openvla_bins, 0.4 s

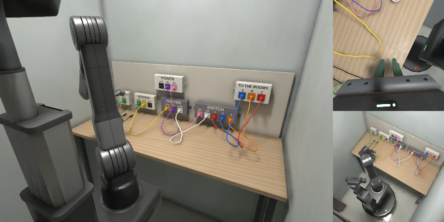R -247 59 1013, 39 84 38, 5 40 -92, 21. Base. Camera 555, -2 -92 -39

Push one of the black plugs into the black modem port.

41 126 150 131 182 162 49 128 128 128
